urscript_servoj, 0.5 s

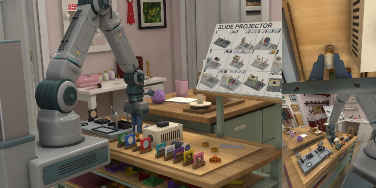R joints -10 32 -7 122 9 26 1, 481 25 63, 1 0 -100, -10 -100 0, 19. Torso joints 510. Base. Camera -792 -1128 505, 74 65 -17, 65 -75 -5
servoj([-0.1680, 0.5548, -0.1307, 2.1327, 0.1599, 0.4551, 0.0092])
rq_move(212)
set_torso([0.510])
set_base([0.000, 0.000, 0.0000])

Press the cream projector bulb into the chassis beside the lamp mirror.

servoj([-0.3164, 0.4061, -0.0236, 2.1178, 0.0104, 0.6146, -0.1344])
rq_move(253)
set_base([0.000, 0.000, 0.0004])
